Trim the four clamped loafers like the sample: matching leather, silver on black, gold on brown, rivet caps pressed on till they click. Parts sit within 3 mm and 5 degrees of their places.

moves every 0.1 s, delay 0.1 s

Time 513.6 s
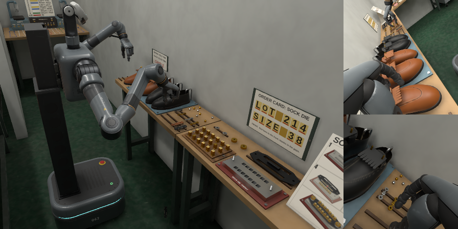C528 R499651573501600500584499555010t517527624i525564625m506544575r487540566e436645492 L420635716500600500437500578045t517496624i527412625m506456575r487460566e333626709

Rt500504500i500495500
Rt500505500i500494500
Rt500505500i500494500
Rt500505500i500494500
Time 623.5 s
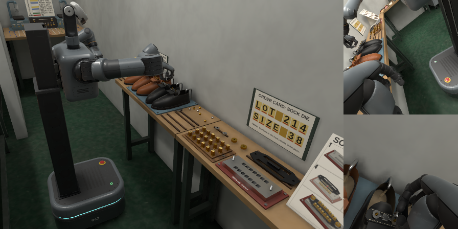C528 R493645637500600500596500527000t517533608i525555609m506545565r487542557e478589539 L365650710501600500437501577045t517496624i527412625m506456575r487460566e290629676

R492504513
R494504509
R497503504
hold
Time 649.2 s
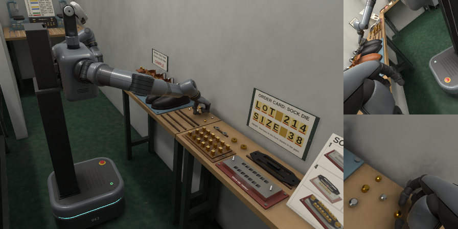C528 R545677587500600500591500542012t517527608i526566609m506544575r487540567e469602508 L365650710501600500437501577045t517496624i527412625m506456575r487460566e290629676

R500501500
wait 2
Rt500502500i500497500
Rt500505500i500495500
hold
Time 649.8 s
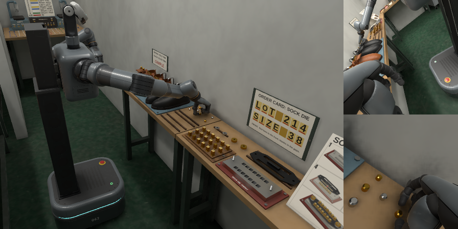C528 R545678587500600500591500542010t517528608i526564609m506544575r487540567e469602508 L365650710501600500437501577045t517496624i527412625m506456575r487460566e290629676

Ri500495500
Ri500495500
Rt500501500i500495500
Rt500502500i500495500
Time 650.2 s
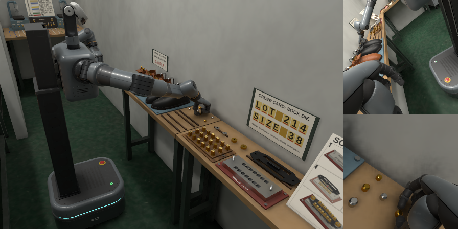C528 R545678587500600500591500542003t517532608i525558609m506544575r487540567e469602508 L365650710501600500437501577045t517496624i527412625m506456575r487460566e290629676

Rt500501500i500499500
Rt500501499i500499499r500500499
Rt501503498i500497498m500500497r500500497
hold
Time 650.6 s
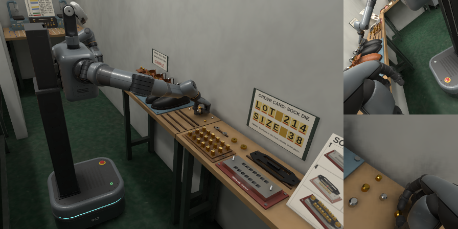C528 R545678587500600500591500542002t517532608i525556609m506544575r487540566e469602508 L365650710501600500437501577045t517496624i527412625m506456575r487460566e290629676

Rt501504498i500496498m500500497r500500497
Rm500500497r500500497
Rm500500497r500500497
Rm500500497r500500497
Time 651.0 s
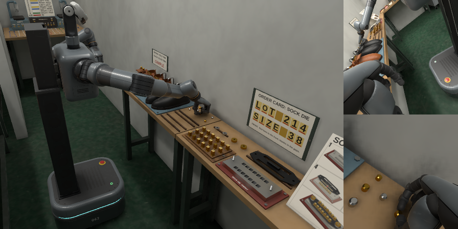C528 R545678587500600500591500542000t517533607i525556609m506544570r487540562e469602508 L365650710501600500437501577045t517496624i527412625m506456575r487460566e290629676

R500499500m500500497r500500497
R500492500
R500482500m500500497r500501499
R499471500e496485495
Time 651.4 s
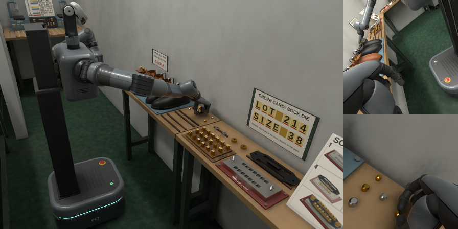C528 R545675587500600500591500542000t517533607i525556609m506544567r487540559e468600508 L365650710501600500437501577045t517496624i527412625m506456575r487460566e290629676

R496463502e496481496
R490457506
R483454510
R474457515
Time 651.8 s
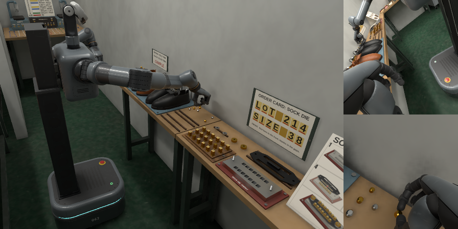C528 R542659589500600500591500542000t517533607i525556609m506544565r487541559e466592505 L365650710501600500437501577045t517496624i527412625m506456575r487460566e290629676

R466462520
R460471524
R456479527
R454485529e502493505
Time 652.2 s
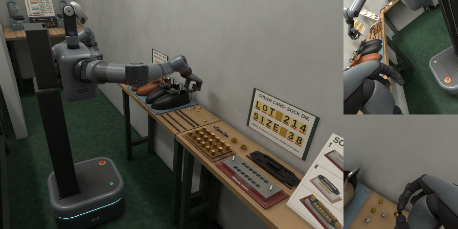C528 R529645596500600500591500542000t517533607i525556609m506544565r487541559e464589504 L365650710501600500437501577045t517496624i527412625m506456575r487460566e290629676

R453487529e504493508
R454488530e507495511
R455488532e511497517
R457489535e514497523
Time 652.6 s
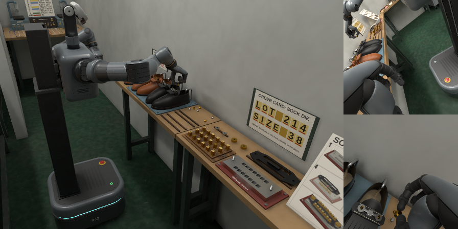C528 R509639608500600500591500542000t517533607i525556609m506544565r487541559e466586507 L365650710501600500437501577045t517496624i527412625m506456575r487460566e290629676

R460489537
R463488540
R465487543500499500500
R469487545e514495547
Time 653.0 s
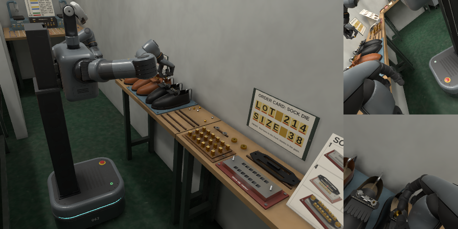C528 R489633626500600500591500542000t517533607i525556609m506544565r487541559e474585525 L365650710501600500437500577045t517496624i527412625m506456575r487460566e290629676

R473487547e510492552
R476487549e506492554
R479487551e502494555
R483487552e497494555
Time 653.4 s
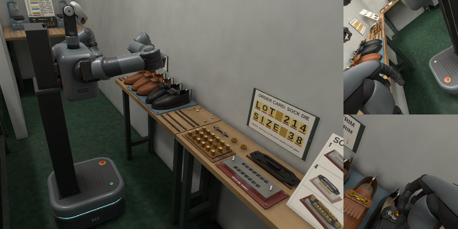C528 R477628646500600500590500543000t517533607i525556609m506544565r487541559e477582549 L365650710501600500437500577045t517496624i527412625m506456575r487460566e290629676

R485489552e492494554
R485495553e488496554
R485503552
R488517544
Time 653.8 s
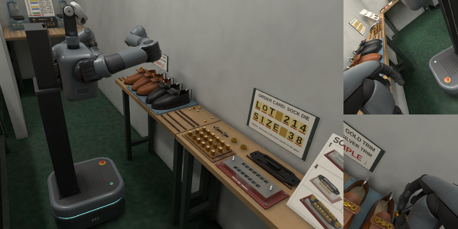C528 R470624669500600499590501543000t517533607i525556609m506544565r487541559e471580572 L365650710501600500437500577045t517496624i527412625m506456575r487460566e290629676

R492531534
R496537520
R499535508
R500528501e502511500
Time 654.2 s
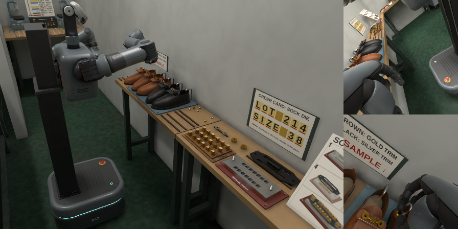C528 R466637682500600499590501543000t517533607i525556609m506544565r487541559e468587582 L365650710501600500437501577045t517496624i527412625m506456575r487460566e290629676

R501520499e501505500
R500510499e501503499
hold
Rt500503500i500496498r500501499
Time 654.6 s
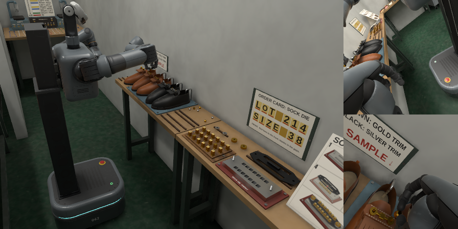C528 R466644682500600500590500543000t517533607i525556609m506544565r487541559e469589582 L365650710501600500437501577045t517496624i527412625m506456575r487460566e290629676

hold
R500500501
R497502505
R493503510t501504498i499496498
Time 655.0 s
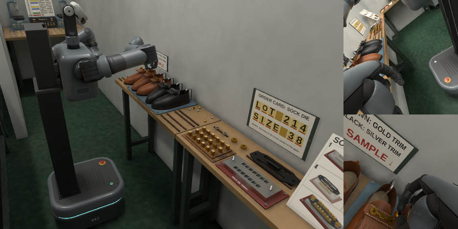C528 R466644682500600500590500543000t516533608i525555608m506544565r487542558e469589582 L365650710501600500437501577045t517496624i527412625m506456575r487460566e290629676

R491504514
R491505515
R492506512
R494505508
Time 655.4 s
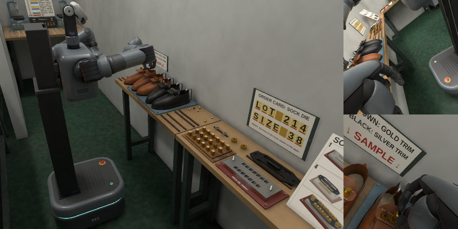C528 R462646688500600500590500543000t516533608i525555608m506544565r487542558e465591589 L365650710501600500437501577045t517496624i527412625m506456575r487460566e290629676

R497503504
hold
hold
hold
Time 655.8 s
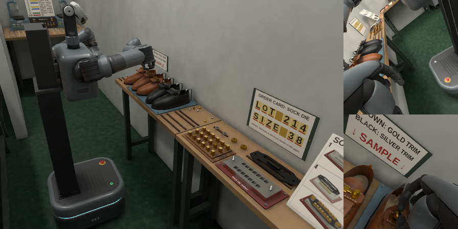C528 R461647689500600500590500543000t516533608i525555608m506544565r487542558e464592590 L365650710501600500437501577045t517496624i527412625m506456575r487460566e290629676

R500501500
R500502500
R500503500
R500503500
R500504500
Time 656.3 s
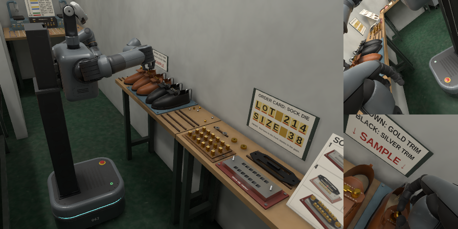C528 R461648689500600500590500543000t516533608i525555608m506544565r487542558e464592590 L365650710501600500437501577045t517496624i527412625m506456575r487460566e290629676

R500504499
R500503499
R500503499
R500504499
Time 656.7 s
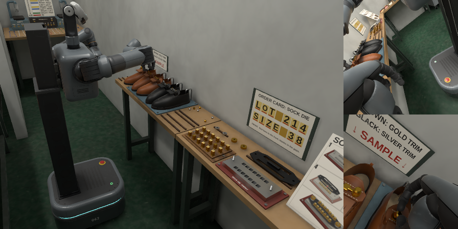C528 R461650689500600500590500543000t516533607i525555608m506544565r487542558e464593590 L365650710501600500437501577045t517496624i527412625m506456575r487460566e290629676

R500500500
hold
hold
hold
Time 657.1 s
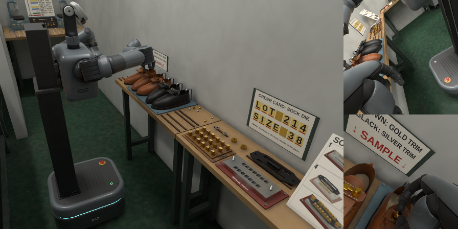C528 R461649689500600500590500543000t516533607i525555608m506544565r487542558e464593590 L365650710501600500437501577045t517496624i527412625m506456575r487460566e290629676

hold
hold
Rt503505498
Rt503509497i499492496
R500501499t503512495i499489494
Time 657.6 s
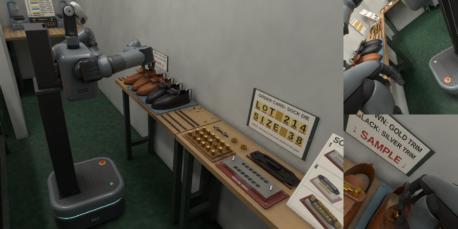C528 R461649689500600500590500543000t517533608i525555609m506544565r487542558e464593590 L365650710501600500437501577045t517496624i527412625m506456575r487460566e290629676

R500502499m500500499r500500499
R500503499t503512494i499488493
R500504499m500501499
R500505499
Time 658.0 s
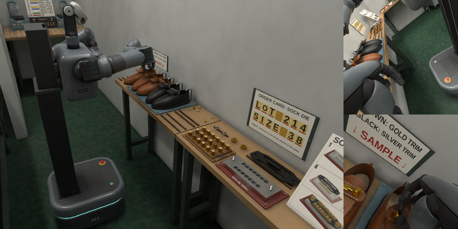C528 R461650689500600500590500543000t516533608i525555609m506545564r487542557e464593590 L365650710501600500437501577045t517496624i527412625m506456575r487460566e290629676

R500506500
R500507500
hold
R500508499
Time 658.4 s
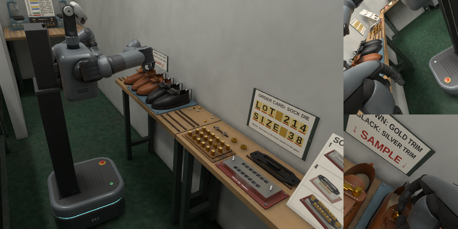C528 R461650689500600500590500543000t516533607i525555609m506545564r487542557e464593590 L365650709501600500437501577045t517496624i527412625m506456575r487460566e290629676

R500509499
hold
R500510499
hold
R501501501500500500500
R500501500499500500500
hold
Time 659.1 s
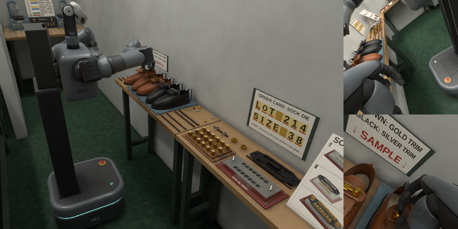C528 R461650689500600500590499543000t516533607i525554609m506545564r487542557e464593590 L365650710501600500437501577045t517496624i527412625m506456575r487460566e290629676

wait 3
R500501499t504511496i499489493
Rt502505498i500495497
Rt500499500i500500499
R500500499i500501500
R500493499t500498500i500502500
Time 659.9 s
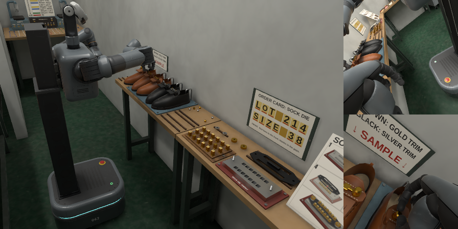C528 R461650689500600500590500543001t516533607i525555609m506545564r487542557e464593590 L365650710501600500437501577045t517496624i527412625m506456575r487460566e290629676

R501485497t500497500i500503500
R508484489500499500500t500494500i500507500m500499503r500499502
R516489478500498500500t501493501i501510500m500499506r500499505
R524495467500497500500t501496500m500498507r500499505
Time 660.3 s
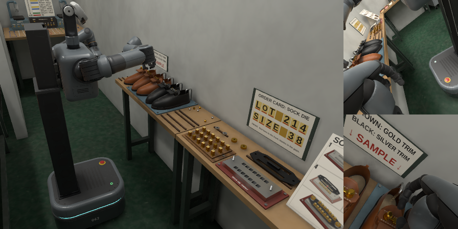C528 R463645686501600500590500544007t516529607i525560609m506545566r487542558e466591588 L365650710501600500437501577045t517496624i527412625m506456575r487460566e290629676

R529499460500497500500t501499500m500500507r500499506e521496456
R531501457500496501500i500501500m500500505r500499505e519496451
R531501456499496501500e515497451
R531501456499496500500r500500502
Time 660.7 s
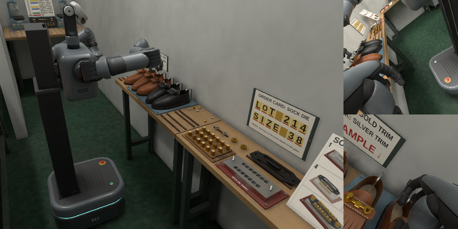C528 R478644667500600500587500549012t517526607i526566609m506544574r487540566e476590564 L365650710501600500437501577045t517496624i527412625m506456575r487460566e290629676

R532501456500495500500m500500501
R532501456500495500500
R532501455499495500500e499497452
R532501456499495501500
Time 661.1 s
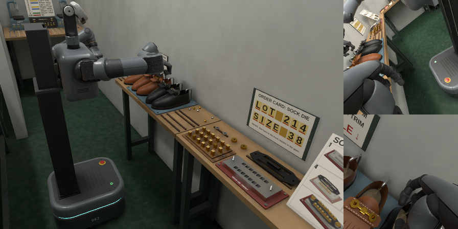C528 R490645650501600500584499555012t517526607i526566609m506544575r487540566e478591547 L365650710501600500437501577045t517496624i527412625m506456575r487460566e290629676

R532501456500495501500
R531501456500495500500
R532501456500495500500
R532501456500495500500e485494462
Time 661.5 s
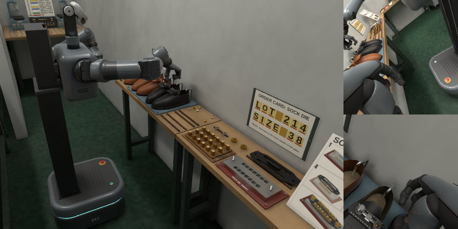C528 R506645629500600500579500562012t517526607i526566609m506544575r487540566e474590523 L365650710501600500437501577045t517496624i527412625m506456575r487460566e290629676

R532501456500495500500e484492467
R532501456500494500500
R532501455500494501500
R532501455500495500500
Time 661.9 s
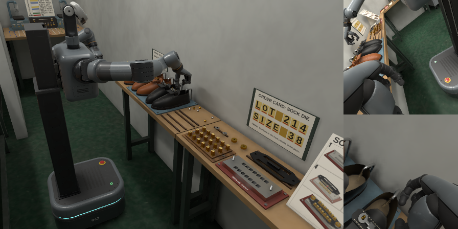C528 R520646610500600500573500569012t517526607i526566609m506544575r487540566e468588509 L365650710501600500437501577045t517496624i527412625m506456575r487460566e290629676

R532501456500495500500
R531501456500495500500
R531501456500495500500
R532502456499495500500
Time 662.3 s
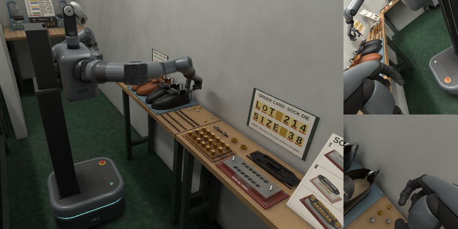C528 R535646591500600500567500574012t517526607i526566609m506544575r487540566e463587502 L365650710501600500437501577045t517496624i527412625m506456575r487460566e290629676

R532504456499495500500
R530511458500495500500e500502499
R528519461500495500500e503506502
R523530469499496500500e506510505
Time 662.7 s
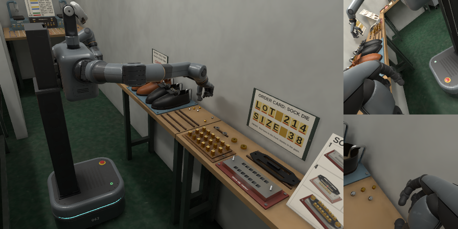C528 R548651573500600500562500579012t517526607i526566609m506544575r487540566e463589502 L365650710501600500437501577045t517496624i527412625m506456575r487460566e290629676

R517538477499496500500
R509538487500497499500
R504534494500498499500
R501526498
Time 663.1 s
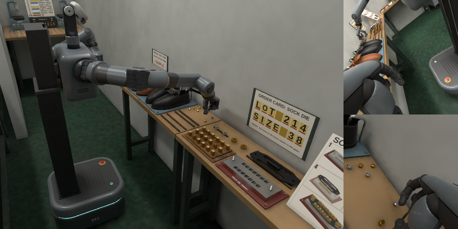C528 R553665567500600500558500581012t517526607i526566609m506544575r487540566e465593504 L365650710501600500437501577045t517496624i527412625m506456575r487460566e290629676

R500518500500499500500
R500509500
hold
hold
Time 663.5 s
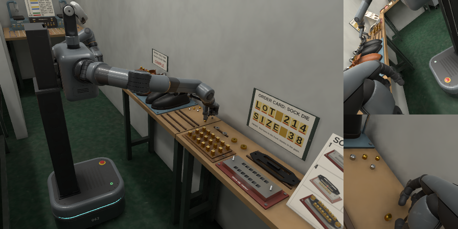C528 R553672567500600500557500582012t517526607i526566609m506544575r487540566e466597505 L365650710501600500437501577045t517496624i527412625m506456575r487460566e290629676

hold
hold
R497504501
R494508501
R494511501
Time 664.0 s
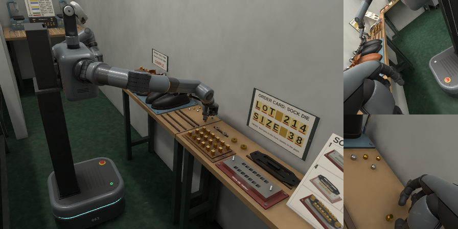C528 R552673567500600500557500582012t517526607i526566609m506544575r487540566e466597504 L365650710501600500437501577045t517496624i527412625m506456575r487460566e290629676

R496511500
R498510500
R499508500499500499500
hold
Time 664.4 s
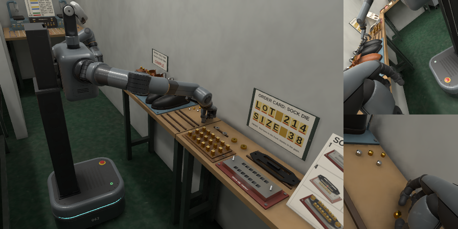C528 R551678567500600500557500582012t517526607i526566609m506544575r487540566e466598504 L365650710501600500437501577045t517496624i527412625m506456575r487460566e290629676

R500501500500500500500
hold
hold
Rt500502500i500497500
Rt500505500i499495500
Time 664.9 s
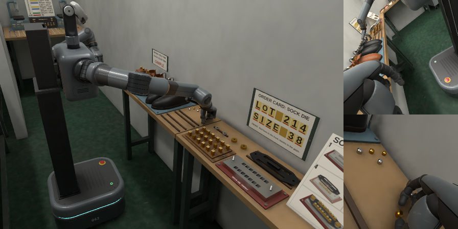C528 R551678567500600500557500582012t517527607i526566609m506544575r487540566e466599504 L365650710501600500437501577045t517496624i527412625m506456575r487460566e290629676

hold
Ri499495500
Ri499495500
Rt500501500i499495500
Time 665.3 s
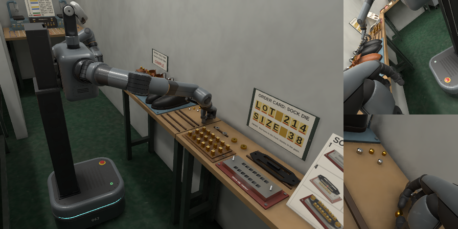C528 R551678567500600500557500582004t517531607i525560609m506544575r487540566e466599504 L365650710501600500437501577045t517496624i527412625m506456575r487460566e290629676

Rt500502500i499495500
Rt500503500i499495500
Rt500500499i500499499
R500500500t501503498i500497497m500500497r500500497
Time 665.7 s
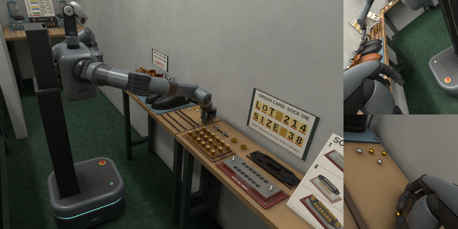C528 R551678567500600500557500582001t517532608i525556610m506544575r487540566e466598504 L365650710501600500437501577045t517496624i527412625m506456575r487460566e290629676

hold
Rt501505499i500496498m500500497r500500497
Rm500500497r500500497
Rm500500497r500500497
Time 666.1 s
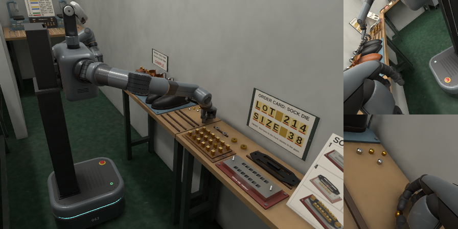C528 R551678567500600500557500582001t517533607i525555609m506544572r487540563e466598504 L365650710501600500437501577045t517496624i527412625m506456575r487460566e290629676

Rm500500497r500500497
R500499500m500500497r500500497
R500492500
R500483500m500500497r500501499
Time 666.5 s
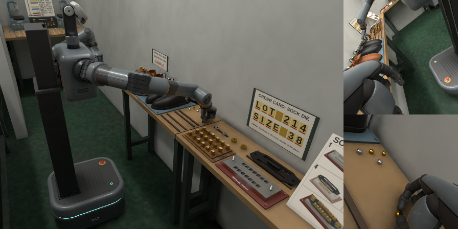C528 R551676567500600500557500582000t517533607i525555609m506544567r487540559e466598504 L365650710501600500437501577045t517496624i527412625m506456575r487460566e290629676

R499473502i500496499m500501498r500501499e496487497
R497467505r500502499e496485497
R493462514e496486497
R489462525t501504498i500496498e496485499
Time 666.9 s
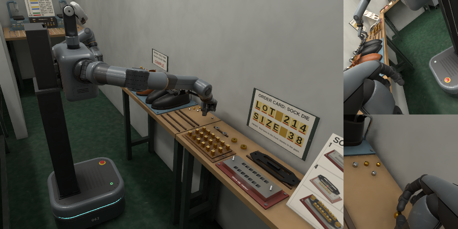C528 R549663570500600500557500582000t517533608i525555609m506545565r487542558e464592502 L365650710501600500437501577045t517496624i527412625m506456575r487460566e290629676

R484469536
R480479543
R478488547
R478492549
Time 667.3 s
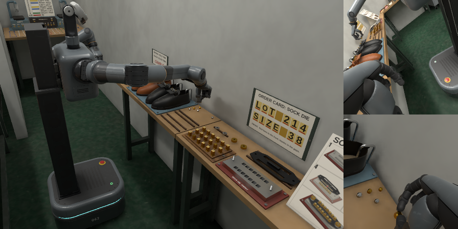C528 R541653587500600499557500582000t517533608i525555609m506545565r486543558e465589505 L365650710501600500437501577045t517496624i527412625m506456575r487460566e290629676

R477494549
R477494549
R476494548e511498519
R474494548501500500500e511497521
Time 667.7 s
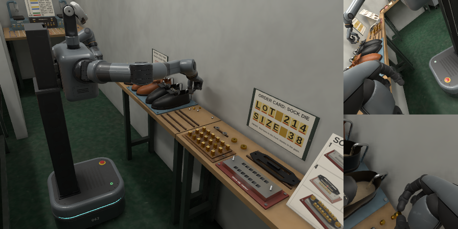C528 R532650606500600499557500582000t517533608i525555609m506545565r486543558e468589510 L365650710501600500437500577045t517496624i527412625m506456575r487460566e290629676

R473494547
R472494546
R471494545
R469494544
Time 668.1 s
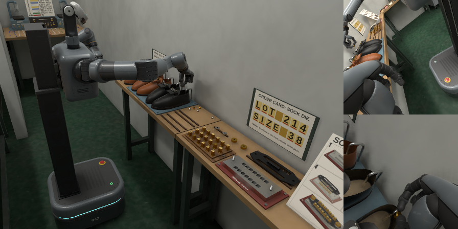C528 R518647628500600500557500582000t517533608i525555609m506545565r486543558e474590522 L365650710501600500437500577045t517496624i527412625m506456575r487460566e290629676

R468494543e508497527
R467494542
R465494541
R464494540
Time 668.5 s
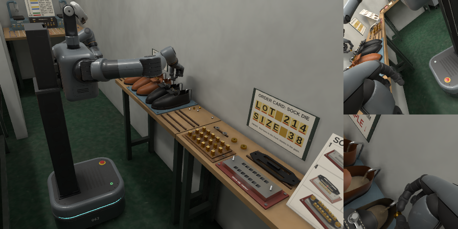C528 R505645644500600500557500582000t517533608i525555609m506545565r486543558e477589532 L365650710501600500437500577045t517496624i527412625m506456575r487460566e290629676

R464493540
R463494539e501495536
R462494538
R462494538
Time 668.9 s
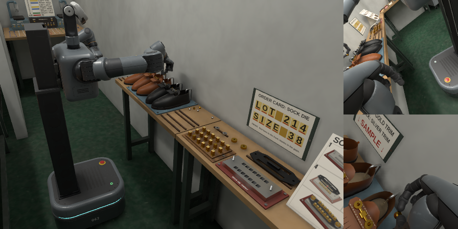C528 R487642663500600500557500582000t517533608i525555609m506545565r486543558e478588551 L365650710501600500437500577045t517496624i527412625m506456575r487460566e290629676

R463494537
R466495534
R471498529e492497533
R477502523
